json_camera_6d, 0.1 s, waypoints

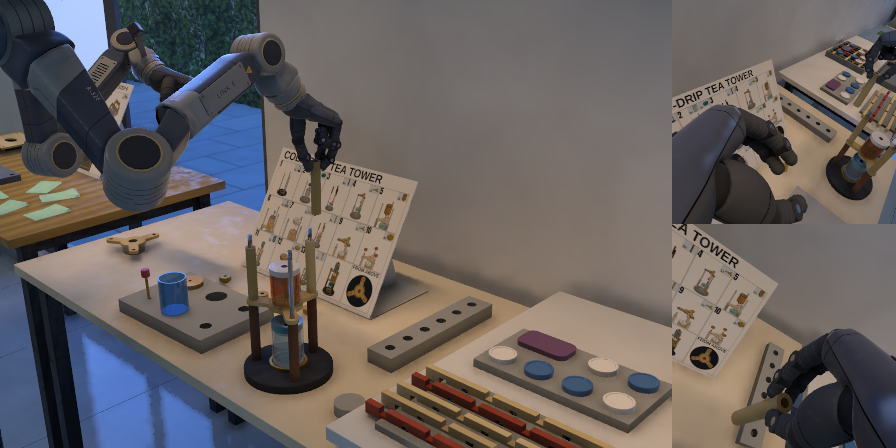R -38 -109 1453, 3 94 35, 80 -24 56, 8, tips 15 35 124, 24 57 125, 6 59 125, -10 43 56, -22 42 51. L -317 -223 1701, 14 86 -48, -99 7 -15, 26, tips 14 -26 125, 23 -67 126, 6 -67 125, -10 -40 66, -21 -39 59. Base. Camera 772, -2 -94 -35
{"right": {"position": [-0.038, -0.109, 1.453], "rotation": [-0.605, -0.265, 0.751, 0.796, -0.235, 0.558], "gripper": 0.008, "thumb": [0.015, 0.035, 0.124], "index": [0.024, 0.057, 0.125], "middle": [0.006, 0.059, 0.125], "ring": [-0.010, 0.043, 0.056], "little": [-0.022, 0.042, 0.051]}, "left": {"position": [-0.317, -0.223, 1.701], "rotation": [0.090, -0.498, -0.863, -0.986, 0.075, -0.147], "gripper": 0.026, "thumb": [0.014, -0.026, 0.125], "index": [0.023, -0.067, 0.126], "middle": [0.006, -0.067, 0.125], "ring": [-0.010, -0.040, 0.066], "little": [-0.021, -0.039, 0.059]}, "base": [0.000, 0.000, 0.000]}

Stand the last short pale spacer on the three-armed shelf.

{"right": {"position": [-0.058, -0.085, 1.356], "rotation": [-0.593, -0.269, 0.759, 0.805, -0.222, 0.550], "gripper": 0.000, "thumb": [0.016, 0.052, 0.119], "index": [0.022, 0.050, 0.123], "middle": [0.006, 0.049, 0.120], "ring": [-0.010, 0.043, 0.056], "little": [-0.021, 0.042, 0.051]}, "left": {"position": [-0.318, -0.223, 1.701], "rotation": [0.091, -0.493, -0.865, -0.987, 0.071, -0.144], "gripper": 0.025, "thumb": [0.015, -0.027, 0.124], "index": [0.023, -0.068, 0.126], "middle": [0.006, -0.068, 0.125], "ring": [-0.010, -0.041, 0.065], "little": [-0.020, -0.039, 0.058]}, "base": [0.000, 0.000, 0.000]}
